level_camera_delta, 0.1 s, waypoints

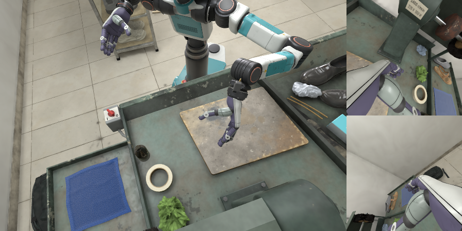R -261 502 585, 27 9 -96, -90 38 -21, 93, tips 15 -10 122, 21 103 119, 4 105 123, -13 105 119, -28 101 98. L 61 661 294, -85 44 -30, -52 -55 65, 93, tips 15 10 122, 21 -103 119, 4 -105 123, -13 -106 119, -28 -102 98. Camera 904, -9 87 48, 99 11 0

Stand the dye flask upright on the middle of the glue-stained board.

R500500500500500500500 L409551488496519478500
